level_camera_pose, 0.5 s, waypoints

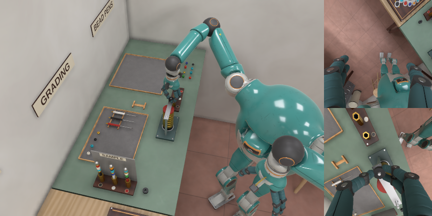R 62 1034 977, 0 100 0, 80 0 -60, 16, tips 0 -16 144, 12 17 146, -12 16 146. L 308 777 346, 0 100 0, -54 0 84, 126, tips 0 75 145, 12 -74 147, -12 -74 147. Base. Camera 1222, 1 75 66, 100 -2 0
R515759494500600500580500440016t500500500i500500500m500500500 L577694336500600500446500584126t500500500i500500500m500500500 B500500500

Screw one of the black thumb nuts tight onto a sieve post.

R516758494500600501484501401001t500529483i500476489m500474488
